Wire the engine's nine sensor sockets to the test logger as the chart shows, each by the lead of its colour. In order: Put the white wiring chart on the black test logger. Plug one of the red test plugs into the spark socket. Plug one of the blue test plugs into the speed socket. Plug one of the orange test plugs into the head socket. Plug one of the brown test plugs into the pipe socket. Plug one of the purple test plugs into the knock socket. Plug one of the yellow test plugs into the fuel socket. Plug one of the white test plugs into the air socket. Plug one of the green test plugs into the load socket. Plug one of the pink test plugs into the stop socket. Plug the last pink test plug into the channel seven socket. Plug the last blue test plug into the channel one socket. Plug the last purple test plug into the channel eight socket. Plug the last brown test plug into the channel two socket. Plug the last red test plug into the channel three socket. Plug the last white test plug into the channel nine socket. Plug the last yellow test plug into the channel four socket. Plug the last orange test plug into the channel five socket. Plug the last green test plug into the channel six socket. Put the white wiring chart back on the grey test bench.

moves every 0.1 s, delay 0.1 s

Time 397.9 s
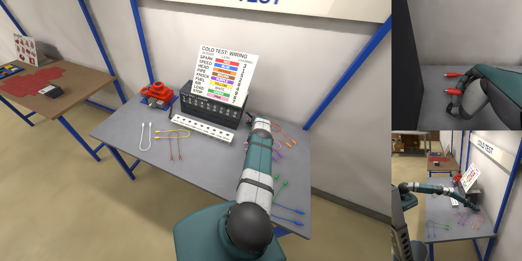C548 R604712462471586542584502554008t517530606i518562607m506543574e567626351 E485549

hold
Ri500496500
Ri500496500
Ri499500500
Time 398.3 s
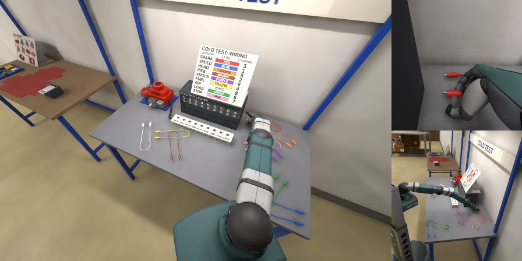C548 R604712462471586542584502554008t517527606i519557608m506543574e567626351 E485549

Rt500507498i501495497m500500498
Rt501514495i502490493m500500497
Rt502518493i503486491m500500497
Rt501513494i502489494m500500497
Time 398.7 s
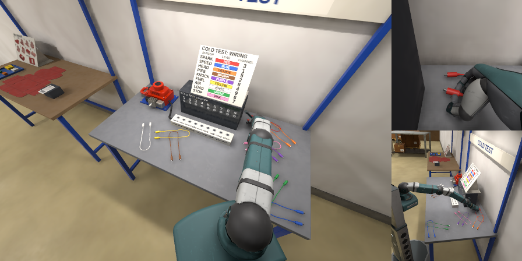C548 R604712462471586542584502554004t518530606i519555606m506543572e567626351 E485549

Rt501509496i502491497m500500497
Rt500505497i501493497m500500497
Rm500500497
Ri499492496m500500497
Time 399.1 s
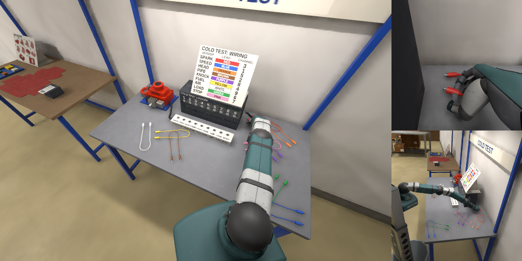C548 R604712462471586542584502554002t519533607i520556608m506543568e567626351 E485549

Rm500500497
R500500500
R500499500t499505496i502491495m500501497
R500498500t499504497
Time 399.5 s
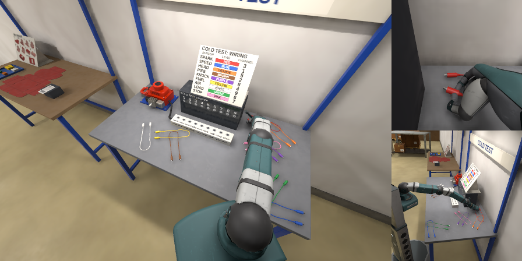C548 R604712462471586542584502554002t519533607i519556608m506543565e567626351 E485549

R500495500
R500491500i501491495m500501499
R500489500
R500487500
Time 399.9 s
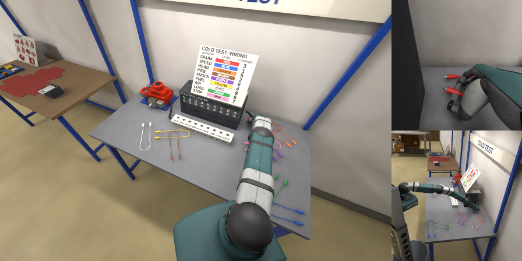C548 R604710462471586542584502554002t519533607i520556608m506545563e567623351 E485549

R500487499
R500489500
hold
hold
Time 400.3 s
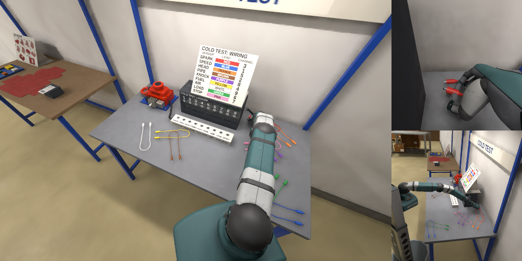C548 R604705462471586542584502554003t519533607i520556608m506545563e567618351 E485549

R500497500
R500485500499499499500
R500470500498497498500
R501456499493490492500
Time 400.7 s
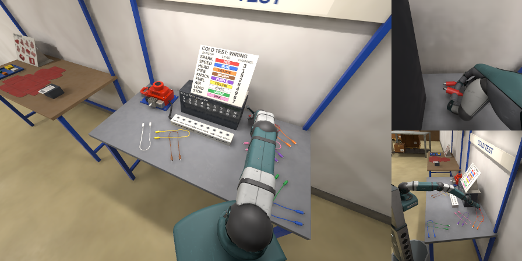C549 R604702462471586541584502555003t519533607i520556608m506545563e567615351 E485549

R502448497488481485500
R503446496485474480500t499505496i501490495
R503447496484471479500t499507495i501489493
R502449496485470479500t500508494i502487492
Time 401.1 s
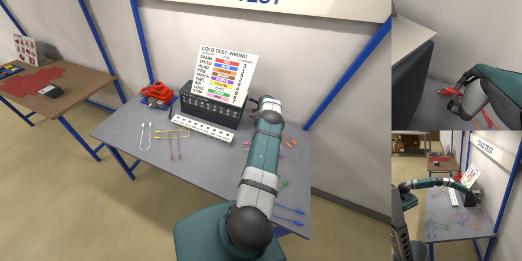C548 R605682461482596522567496574002t518533607i520556608m506545563e567600350 E485549

R502449496486470480500t500510493i501486491
R502448497488470480500t501512492i502485490
R503446497489470479500t501513492i503483489
R503443497491469478500
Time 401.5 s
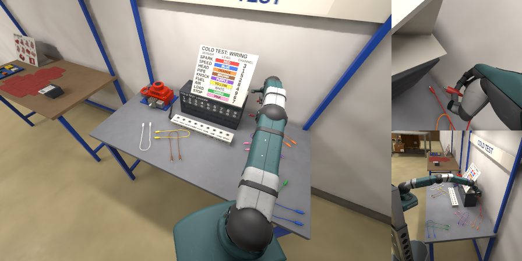C548 R608658458512599498522499597002t519534606i519556608m506545563e566593349 E485549

R503440497492469477500
R504438498493468476500t500513492
R505437498495469475500t500511493i503485490
R506436498496470474500i503486491
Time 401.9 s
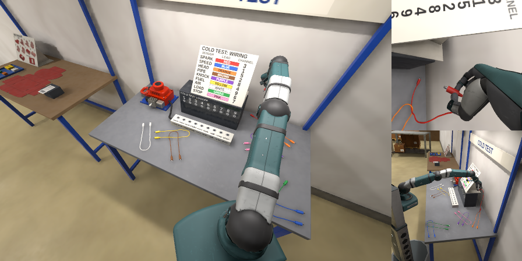C548 R611631457547588502477510597002t519533606i519556608m506545563e564586347 E485549

R506437497496471473500t499506496i502489494m500500499
R506441498497474474500t499503497i502491495
R506446499497477477500
R506453499498481479500
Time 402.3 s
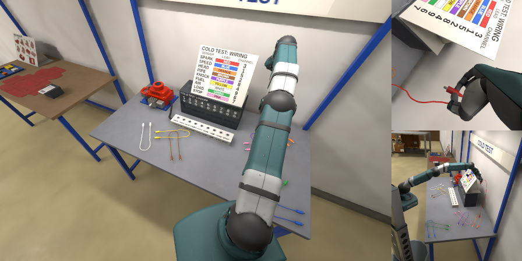C548 R614604457572566523448529580002t519533607i519556608m506545562e562575343 E485549

R506459498498483481500
R502463494498485483500
R497468489497487485500
R491473483496488487500
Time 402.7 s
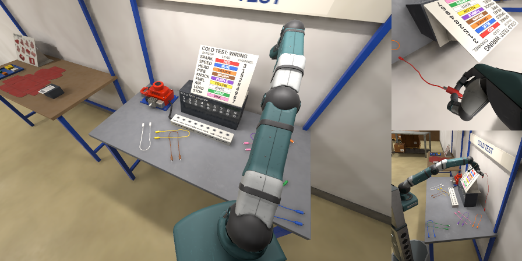C549 R615586456579546540440547565002t519533607i519556608m506545562e561569340 E485549

R486478479495489489500
R480486474494490492500t499504496m500500501
R475493469493492495500i501490494
R469495463493492496500t499506496i502489493
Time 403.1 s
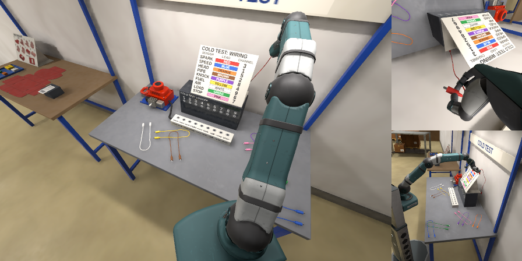C549 R608578447578537550439561551002t519533607i519556608m506545562e555553328 E485549

R463494459492491496500t499508495i502487492
R456494455491488495500t499510494i503486491
R450495453491486495500t500511493i504485490
R444496451492485494500t500513492i503483488
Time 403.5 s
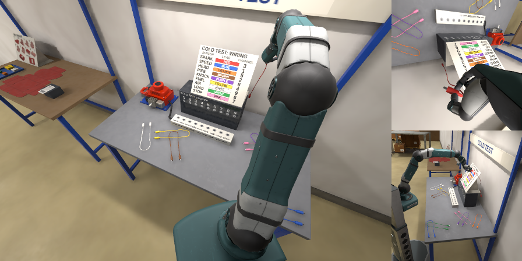C548 R592576429573537558437570534002t518533607i519556608m506545563e546538310 E485549

R438497450493483494500
R434500454495481493500
R431502459497479493500
R429505467499479494500
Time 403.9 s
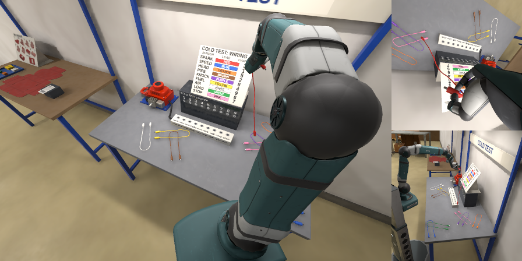C548 R565575409559535573439579512002t518533606i519556608m506545563e537530286 E485549

R426508474502478495500
R423511482505478496500
R423513488507478497500
R425515494509480498500
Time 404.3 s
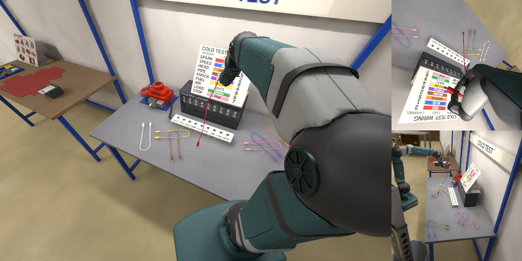C548 R534578399535526590445584498002t518533606i519556608m506545563e535529268 E485549

R429515498509482499500
R434514501510484500500
R439514504510486501500
R447513506509489502500
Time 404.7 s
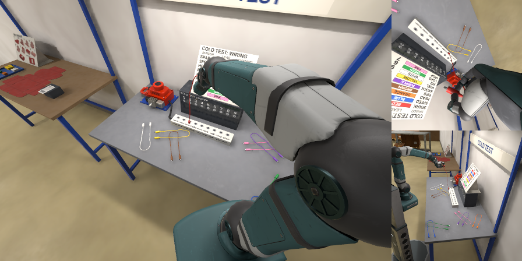C548 R507584399512512599447585496002t518533606i519555608m506545563e536529266 E485549

R453513508508491503500
R461511508507493503500
R468509507506494503500
R475507506505496502500
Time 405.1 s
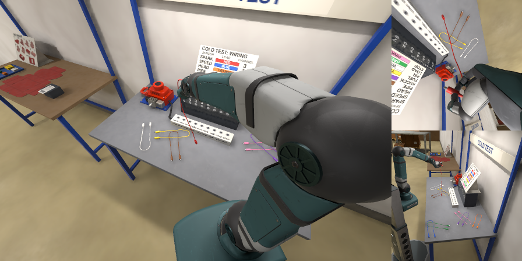C548 R491588402501502600445584499002t518533606i519555608m506545563e534529274 E485549

R482505504503497502500
R490502502t500511493i503485489
R496501500t499507495i502488492m500500499
Rt499503497i502491494
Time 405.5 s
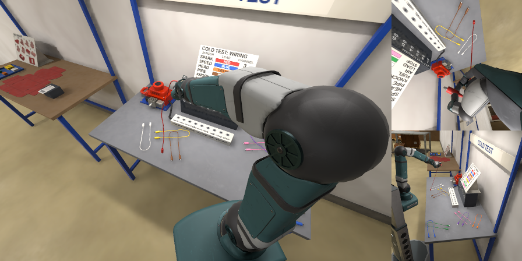C548 R483590404497497600443582500002t518533607i519555608m506545563e532529278 E485549

Ri501491495
R499500500501500500500
Rm500500501
R500499500500500500500
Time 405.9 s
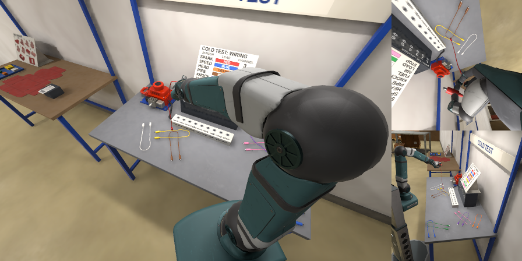C548 R483590404497497600443582501002t517533607i521556608m506545562e532529278 E485549

hold
R500503500
R500513500
R499524502
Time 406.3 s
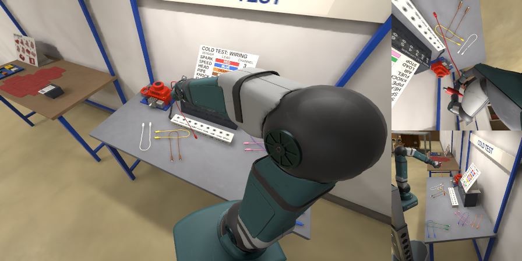C548 R483591404497497600443582501002t517533607i521556608m506545563e532529279 E485549

R496535508500501502500
R491543516500501504500
R484546526499502506500
R479546534499503509500t501504497i500491494
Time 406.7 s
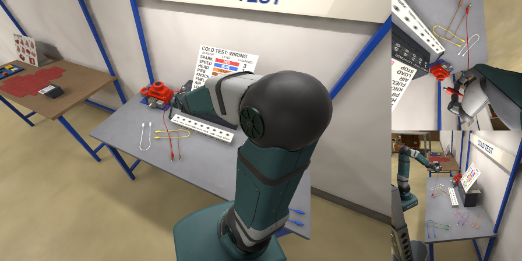C548 R480607409498497600440580501002t517533607i521556608m506545563e527531289 E485549

R477546538499505512500t501506496i500489493
R477546540498506515500t501508494i500487491
R477547540497507518500t501510493i501486490
R478547539497508520500t501512493i502485489
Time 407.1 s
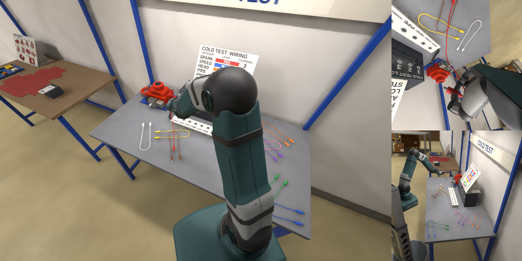C548 R472627426507500600426567505002t518533607i520556608m506545563e516541312 E485549

R479547537498508522500t501513492i503483488
R481546536497508523500
R484545537497508524500
R489542536497508525500
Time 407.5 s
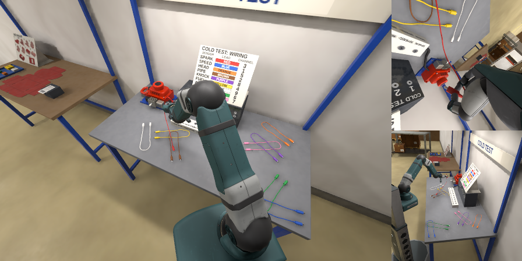C549 R465647442517509598410541512002t518533606i519556608m506545563e507560332 E485549

R494539535497508525500
R499534532498508523500
R504528527498507520500
R506521522498506517500
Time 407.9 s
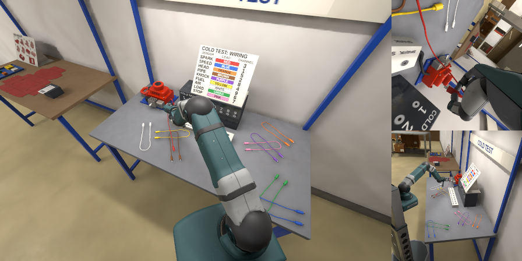C549 R464664456525520595403509523002t518533606i519556608m506545563e503581344 E485549

R506514517499504513500
R504509511500503508500
R502504505500501504500t500512493i504484488
Rt500507495i503487491m500500499
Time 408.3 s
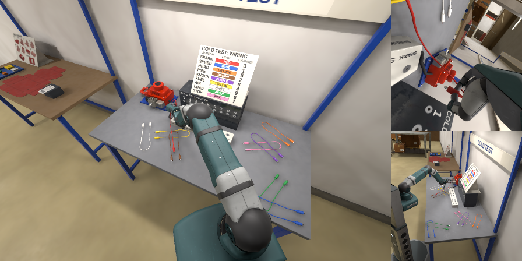C549 R466670463526526593404494529002t518533606i519556608m506545563e504591349 E485549

Rt499503497i502491494
hold
hold
Rt499503498m500500501
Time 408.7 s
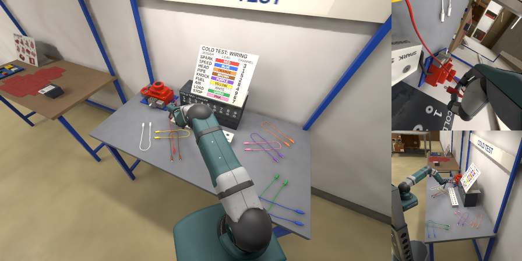C548 R466670463526526593405493529002t518533606i519556608m506545562e504592349 E485549

R500501500
R500507500
R500515500
R500523500
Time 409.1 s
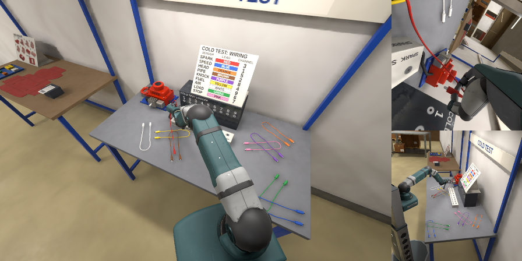C548 R466672463526526593404493529002t518533607i519556608m506545563e504593349 E485549

R500528500
R501531500
R501529500
R500523500
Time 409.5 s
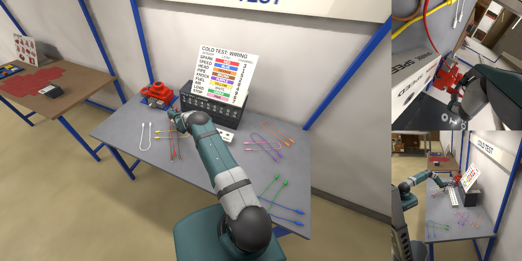C548 R467684463526526593405493529002t518533607i519556608m506545563e503603351 E485549

R499516499
R499508499
hold
hold
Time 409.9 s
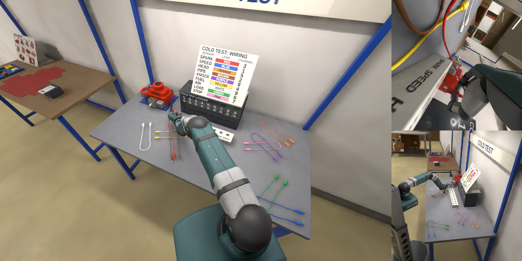C548 R466690463526526593405493529002t518533607i519556608m506545563e503609352 E485549

hold
R506500499500501500500
R511500499t500507496i502490495
R509503499500501500500
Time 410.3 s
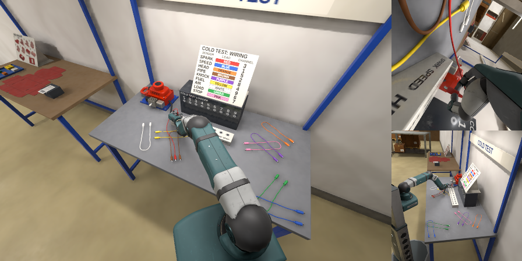C548 R468690463527526593405493530002t518533607i519556608m506545563e503609352 E485549

R504507500
R497506501
R491502502500499500500
R487500501500498500500
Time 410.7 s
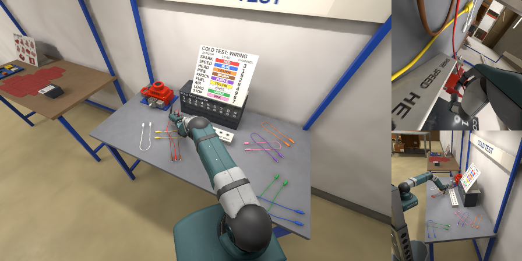C549 R469692463527526593405493530002t518533607i520556609m506545563e504610352 E485549

R487499501
R492497500500499500500
R497494500
R504493499
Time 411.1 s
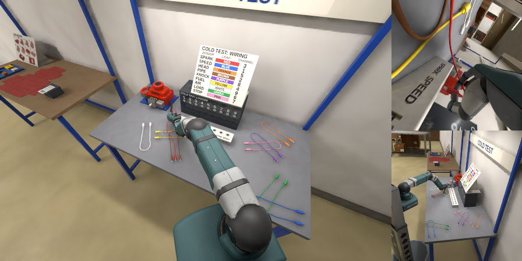C549 R464691463525526593404493528002t518533607i520556609m506545563e502612351 E485549

R508496499500501500500
R507498500
R503499500
hold
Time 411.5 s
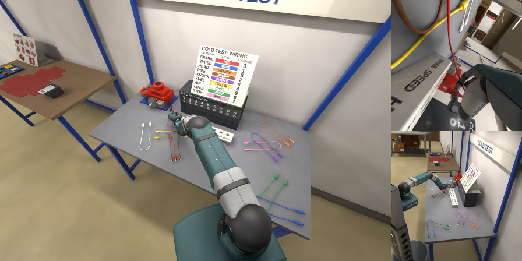C548 R466690463526526593404493529002t518533607i520556609m506545563e503609352 E485549

hold
R501503500499500498500
R502505500499500497500
R501505500
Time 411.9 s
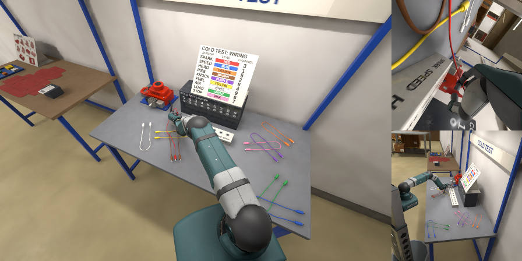C548 R467690463526526593404494529002t518533607i520556609m506545563e503609352 E485549

R500504500
R500505500
R500505500
R500504500
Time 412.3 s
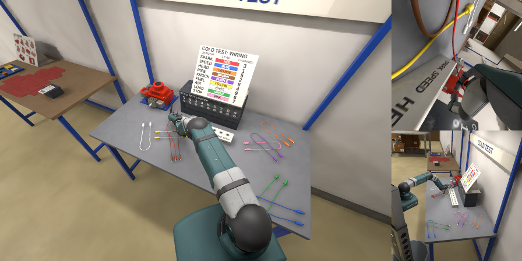C548 R467692463527526593404496529002t518533607i520556609m506545563e503611352 E485549

R500505500t501509495i501488493
Rt501511494i501486492
Rt502512493i502485491
Rt503514492i503483489
